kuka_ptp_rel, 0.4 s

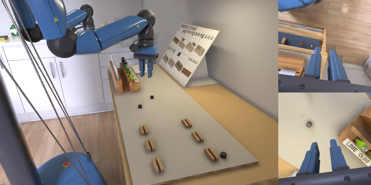R joints 3 3 102 1 -105 -35, 454 -234 107, 0 1 -100, -53 85 1, 25. L joints 9 -3 114 1 -111 -30, 404 265 134, 0 -1 -100, 37 93 -1, 19. Torso joints 778. Base. Camera -3 -861 387, 50 75 -43, 83 -56 -3

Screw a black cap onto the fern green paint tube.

R: PTP_REL {A1 6.05, A2 -0.74, A3 -5.49, A4 -0.33, A5 6.14, A6 -42.97}
R: GRIP(24.5)
